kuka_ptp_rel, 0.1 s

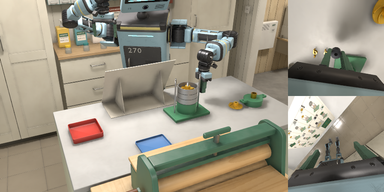R joints 137 34 -75 98 -61 115 -107, 402 -160 397, 0 0 -100, 0 -100 0, 110. L joints 111 79 -97 115 88 -84 -26, 402 417 81, 1 -1 -100, 88 47 0, 29. Torso joints 461. Base. Camera 1927 348 794, -88 -16 -45, -18 98 -2

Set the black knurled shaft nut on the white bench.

L: PTP_REL {A1 -1.83, A2 -0.19, A3 -0.71, A4 -0.35, A5 -1.36, A6 2.22, A7 -6.40}
L: GRIP(0.0)
